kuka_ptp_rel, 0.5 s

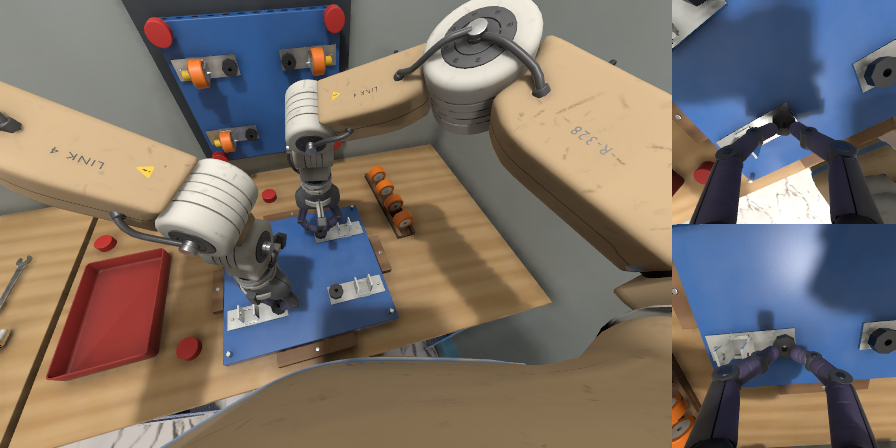R joints 102 -8 -124 69 -60 21 87, 432 -65 63, 0 0 -100, 13 99 0, 12, tips 0 -14 146, 0 15 147. L joints 108 -6 -119 113 -55 4 -92, 271 60 62, -1 0 -100, -48 -88 1, 13, tips 0 15 146, 0 -15 147. Torso joints 516. Base. Camera 92 -18 555, 56 -14 -81, -25 -97 0

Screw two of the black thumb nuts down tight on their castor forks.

R: PTP_REL {A1 0.78, A2 -0.74, A3 -2.20, A4 0.22, A5 2.17, A6 1.62, A7 -63.34}
L: PTP_REL {A1 -4.85, A2 2.22, A3 5.08, A4 -0.84, A5 -7.08, A6 -2.01, A7 62.24}
L: GRIP(12.4)
SET_torso({t1 0.9})
